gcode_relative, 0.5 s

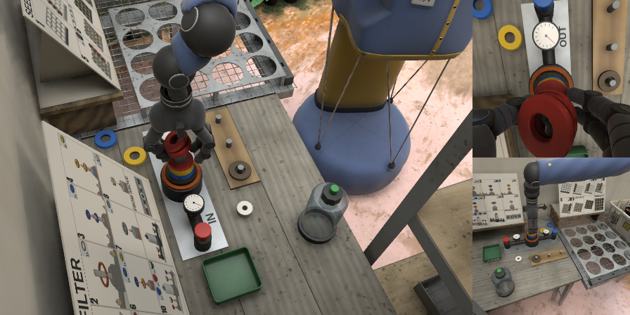R 666 -767 144, 0 0 -100, -14 99 0, 45, tips 0 -32 177, 15 32 178, -15 39 181. Base. Camera 1248 -737 981, -56 9 -82, 7 100 7

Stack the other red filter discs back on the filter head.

G91 G1 X0.1 Y0.2 Z9.8 A0.2 B-0.3 C-10.0 S40.1
M100 (thumb) 0.0 1.4 -1.0
M100 (middle) 0.0 -2.5 -1.2
